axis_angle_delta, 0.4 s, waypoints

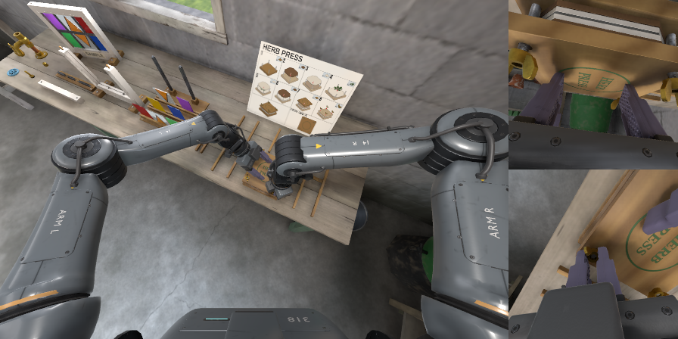R 384 -84 85, 0 0 -100, 94 34 0, 14. L 474 -41 79, -30 -64 -70, 90 -43 0, 70. Base. Head 0 69. Camera 216 0 729, 37 0 -93, 0 -100 0

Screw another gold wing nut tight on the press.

right position: 0.0 0.0 0.0; rotation: 0.08 -0.06 -1.00 0.3; gripper: 1.0
left position: -0.1 0.0 -0.2; rotation: 0.92 -0.29 0.25 0.4
base: 0.0 0.0 0.0
head: -0.2 -0.1
